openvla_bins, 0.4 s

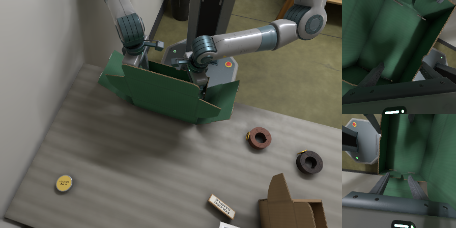R -116 -157 924, 1 36 93, -32 89 -34, 66. L 65 -110 982, -15 36 92, -30 -90 30, 110. Base. Camera 1686, 0 -38 -92

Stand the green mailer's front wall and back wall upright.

128 128 128 128 128 128 133 128 122 119 128 128 128 218 128 128 128
